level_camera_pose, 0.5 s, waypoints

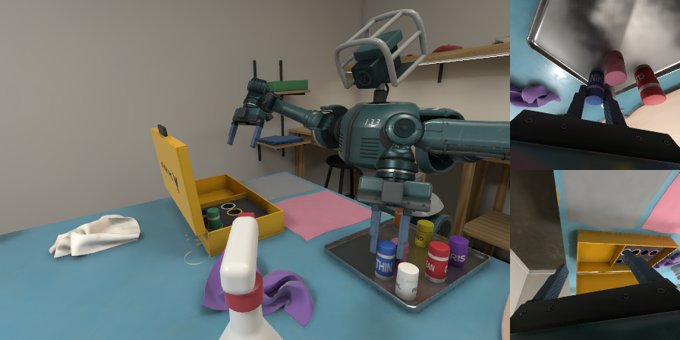R -57 172 912, -33 86 -38, 76 0 -65, 100. L 214 278 404, -21 91 -37, 87 0 -50, 30. Base. Camera 338, -2 29 96, 100 6 0
R486543478467586462576500435100 L554569351479591463587500450030 B500500500

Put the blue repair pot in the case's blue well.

L554567351479591463587500450022
